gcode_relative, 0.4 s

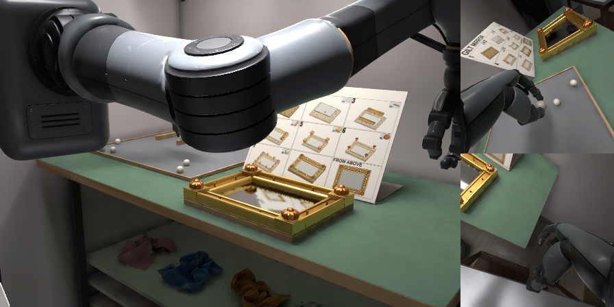R 454 -523 228, -43 -3 -90, 90 8 -43, 28, tips 17 16 108, 27 77 109, 6 44 74, -13 40 66. L 524 379 106, -1 -1 -100, -53 85 -1, 4, tips 16 -32 123, 25 -61 125, 6 -44 64, -14 -43 57. Base. Camera -112 -860 393, 53 81 -25, 84 -55 1

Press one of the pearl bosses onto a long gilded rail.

T1 G91 G1 X0.0 Y0.0 Z0.0 A0.0 B0.0 C0.0 S28.4
T2 G91 G1 X36.5 Y-87.9 Z0.9 A0.0 B0.0 C0.0 S0.0
T2 M100 (middle) 0.0 -1.3 -0.5
